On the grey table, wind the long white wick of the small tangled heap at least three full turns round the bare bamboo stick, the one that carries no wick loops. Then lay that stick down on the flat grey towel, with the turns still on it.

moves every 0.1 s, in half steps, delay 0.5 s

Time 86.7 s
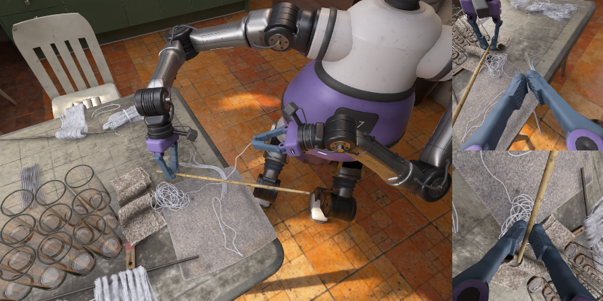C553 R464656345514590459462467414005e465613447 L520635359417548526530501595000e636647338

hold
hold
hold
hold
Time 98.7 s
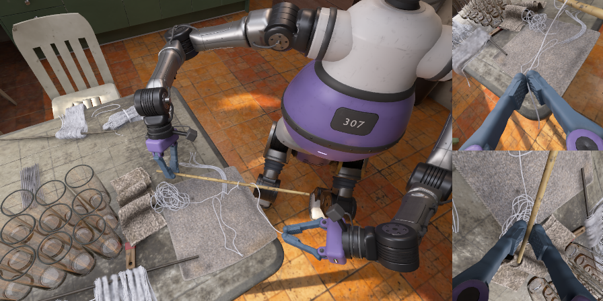C553 R464656345514590460462467413005e465613446 L536647300417548526530501595000e640646335

hold
hold
hold
hold
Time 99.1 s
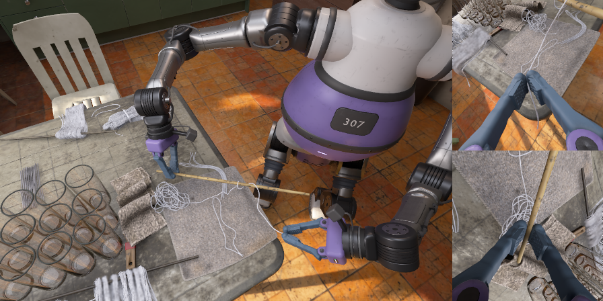C553 R464656345514590460462467413005e465613446 L536647300417548526530501595000e640646335

hold
hold
hold
hold
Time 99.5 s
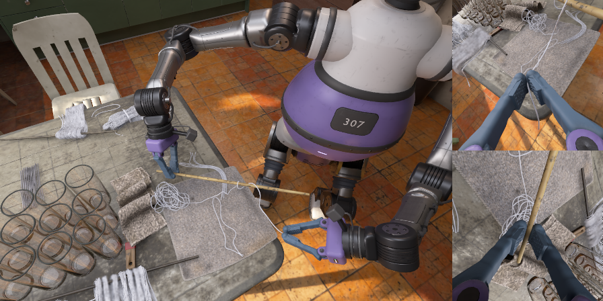C553 R464656345514590460462467413005e465613446 L536647300417548526530501595000e640646335

hold
hold
hold
hold
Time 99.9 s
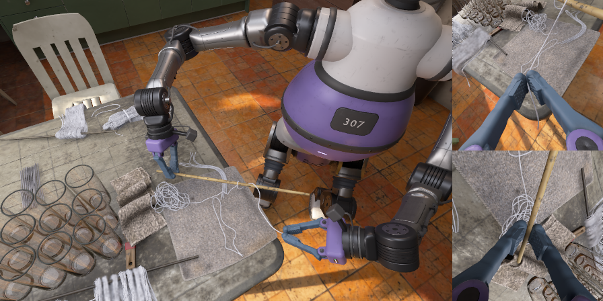C553 R464656345514590460462467413005e465613446 L536647300417548526530501595000e640646335

hold
hold
hold
hold
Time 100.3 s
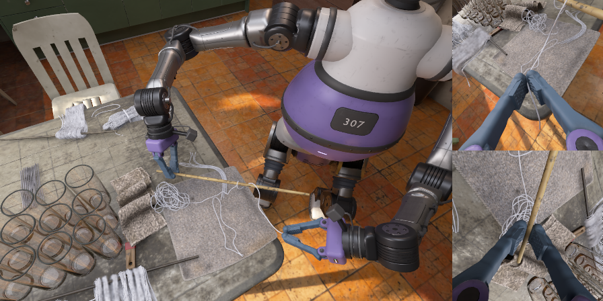C553 R464656345514590460462467413005e465613446 L536647300417548526530501595000e640646335

hold
hold
hold
hold
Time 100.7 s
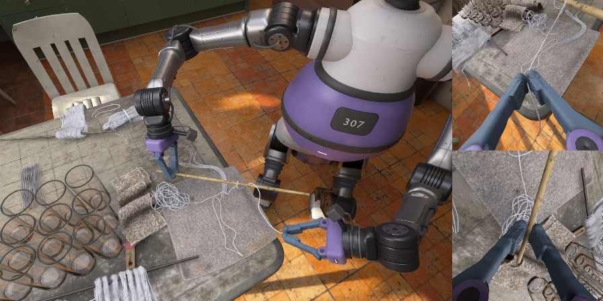C553 R464656345514590460462467413005e465613446 L536647300417548526530501595000e640646335

hold
hold
hold
hold
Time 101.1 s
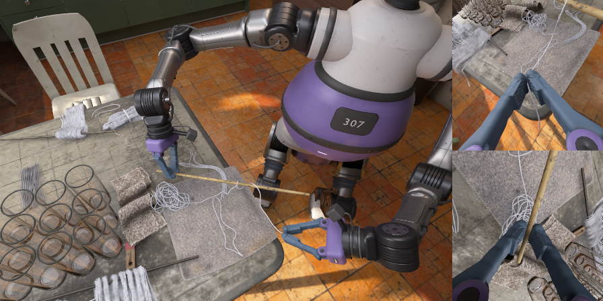C553 R464656345514590460462467413005e465613446 L536647300417548526530501595000e640646335

hold
hold
hold
hold
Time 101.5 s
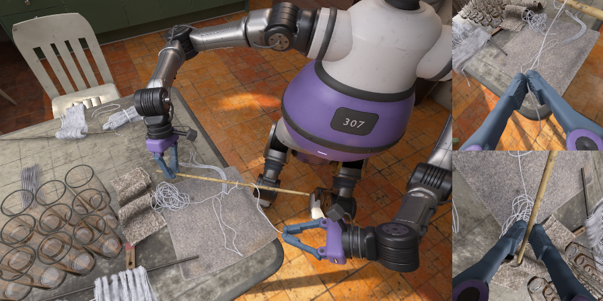C553 R464656345514590460462467413005e465613446 L536647300417548526530501595000e640646335

hold
hold
hold
hold
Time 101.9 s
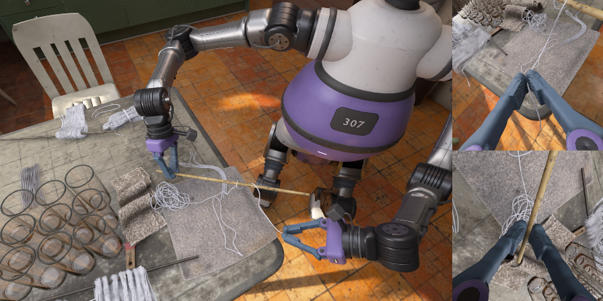C553 R464656345514590460462467413005e465613446 L536647300417548526530501595000e640646335

hold
hold
hold
hold
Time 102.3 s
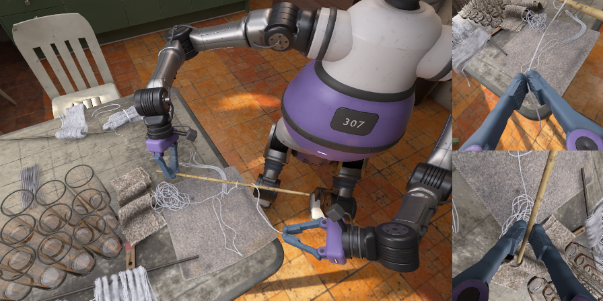C553 R464656345514590460462467413005e465613446 L536647300417548526530501595000e640646335

hold
hold
hold
hold
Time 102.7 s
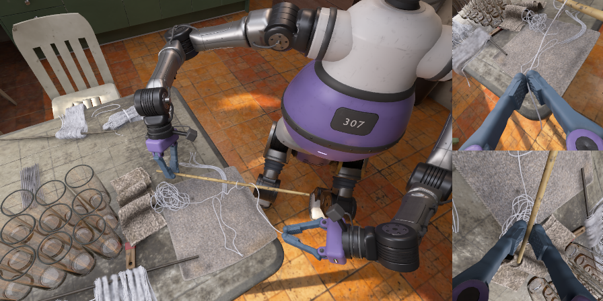C553 R464656345514590460462467413005e465613446 L536647300417548526530501595000e640646335

hold
hold
hold
hold
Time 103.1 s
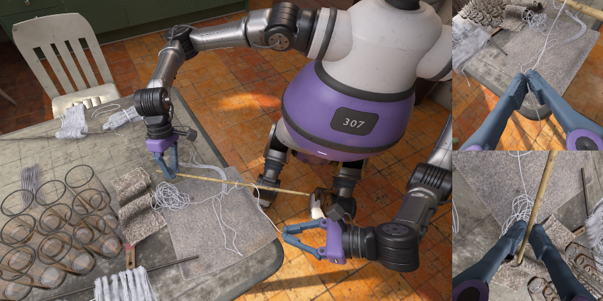C553 R464656345514590460462467413005e465613446 L536647300417548526530501595000e640646335

hold
hold
hold
hold
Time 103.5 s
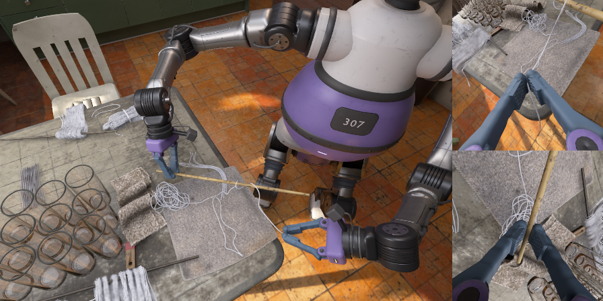C553 R464656345514590460462467413005e465613446 L536647300417548526530501595000e640646335

hold
hold
hold
hold
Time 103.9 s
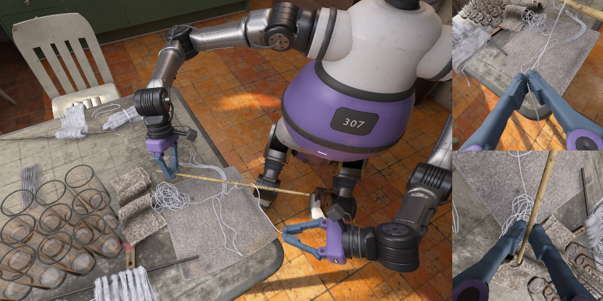C553 R464656345514590460462467413005e465613446 L536647300417548526530501595000e640646335

hold
hold
hold
hold
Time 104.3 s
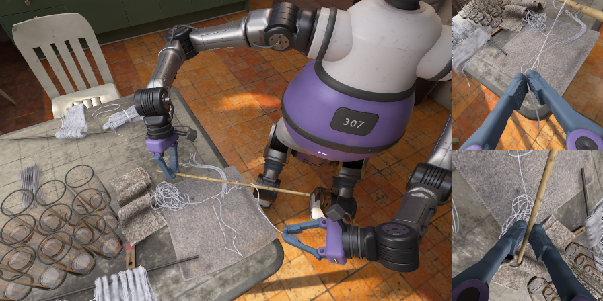C553 R464656345514590460462467413005e465613446 L536647300417548526530501595000e640646335

hold
hold
hold
hold
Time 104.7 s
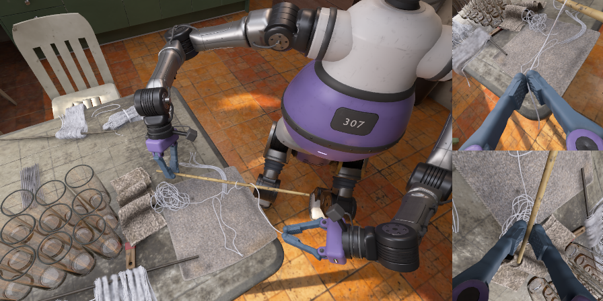C553 R464656345514590460462467413005e465613446 L536647300417548526530501595000e640646335

hold
hold
hold
hold
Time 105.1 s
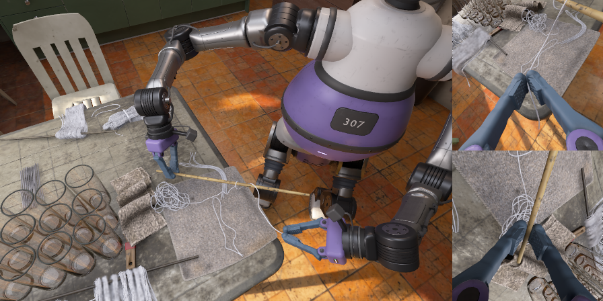C553 R464656345514590460462467413005e465613446 L536647300417548526530501595000e640646335

hold
hold
hold
hold
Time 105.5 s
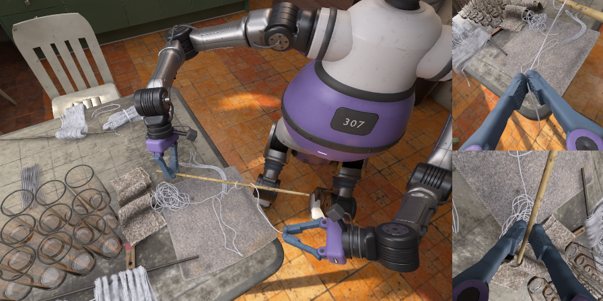C553 R464656345514590460462467413005e465613446 L536647300417548526530501595000e640646335

hold
hold
hold
hold
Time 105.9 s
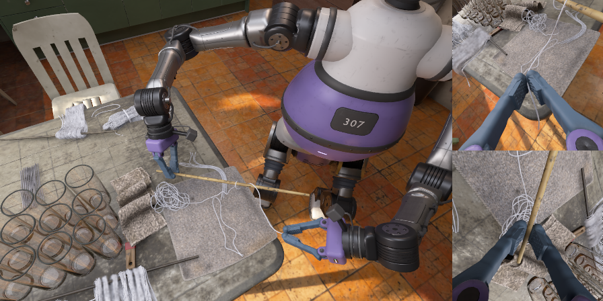C553 R464656345514590460462467413005e465613446 L536647300417548526530501595000e640646335

hold
hold
hold
hold
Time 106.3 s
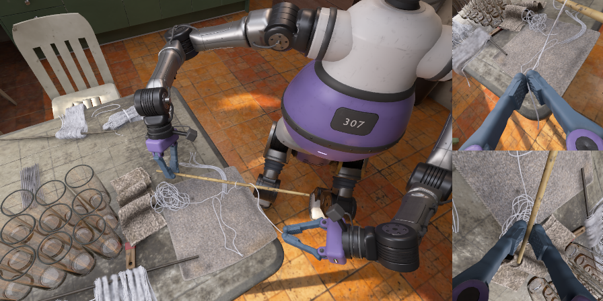C553 R464656345514590460462467413005e465613446 L536647300417548526530501595000e640646335

hold
hold
hold
hold
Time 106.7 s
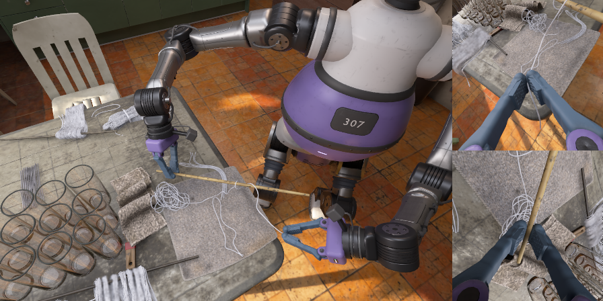C553 R464656345514590460462467413005e465613446 L536647300417548526530501595000e640646335

hold
hold
hold
hold
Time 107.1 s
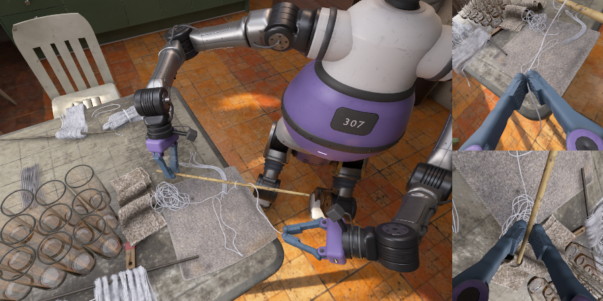C553 R464656345514590460462467413005e465613446 L536647300417548526530501595000e640646335

hold
hold
hold
hold
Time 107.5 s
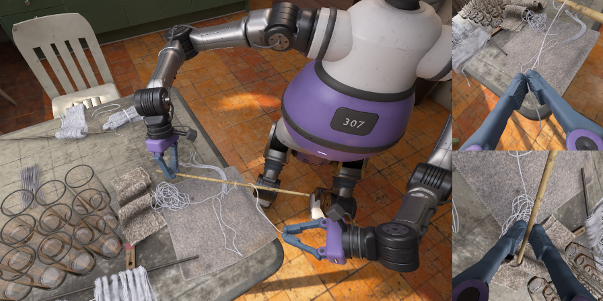C553 R464656345514590460462467413005e465613446 L536647300417548526530501595000e640646335

hold
hold
hold
hold
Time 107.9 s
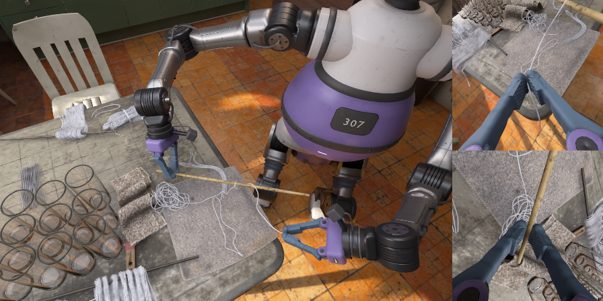C553 R464656345514590460462467413005e465613446 L536647300417548526530501595000e640646335

hold
L496490488
L491478471
L485466460
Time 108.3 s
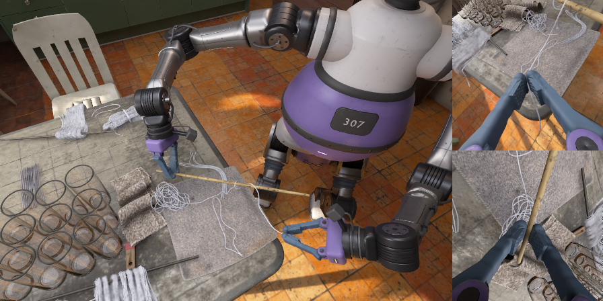C553 R464656345514590460462467413005e465613446 L536647300417548526530501595000e640646335

L482460453
L483456448
L483458451
L486464458
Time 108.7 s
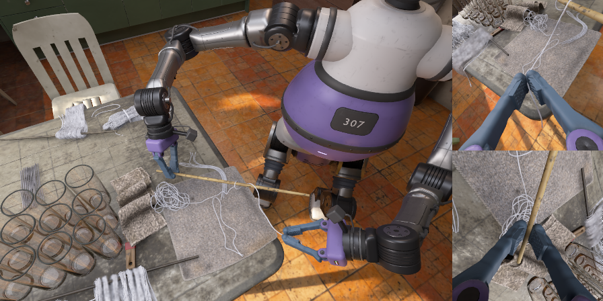C553 R464656345514590460462467413005e465613446 L535646298417548526530501595000e639645334

L488472465
L491478474
L493484483
L497492490
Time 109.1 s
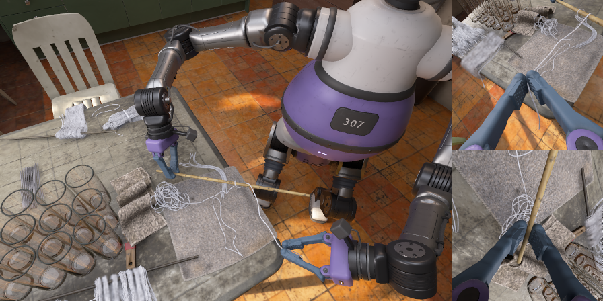C553 R464656345514590460462467413005e465613446 L531636286417548527531500595000e632631325

L500498497
hold
hold
hold
